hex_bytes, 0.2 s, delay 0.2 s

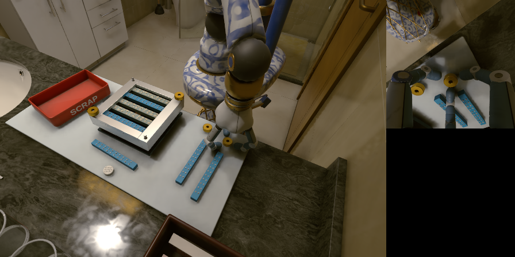R 109 467 342, 0 100 -1, -2 -1 -100, 38, tips 0 -27 132, 23 13 133, -23 13 133. Camera 481, 3 77 64, 100 -4 0

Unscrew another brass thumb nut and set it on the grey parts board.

6DB8046ED8057FAB7ABBD800800800800800800800800800
